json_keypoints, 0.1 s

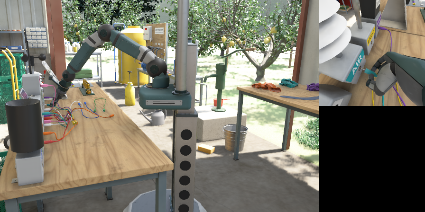R 714 -131 26, 40 50 -77, 28 -87 -41, 0, tips 17 37 106, 19 57 107, 6 45 63. Base. Camera 66 1558 482, -1 -97 -25, -100 1 1
{"arm": {"points": [666.0, -190.1, 118.8, 710.9, -122.0, 30.2, 716.6, -139.3, 22.1], "thumb": [16.7, 37.2, 105.5], "index": [18.7, 57.3, 107.3], "middle": [6.1, 45.2, 63.2]}, "base": [0.0, 0.0, 0.000]}

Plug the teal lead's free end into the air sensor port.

{"arm": {"points": [665.1, -188.9, 117.0, 710.0, -120.8, 28.3, 715.7, -138.2, 20.2], "thumb": [21.6, 63.9, 83.8], "index": [24.7, 31.5, 86.5], "middle": [6.1, 45.2, 63.1]}, "base": [-0.1, 0.0, 0.000]}
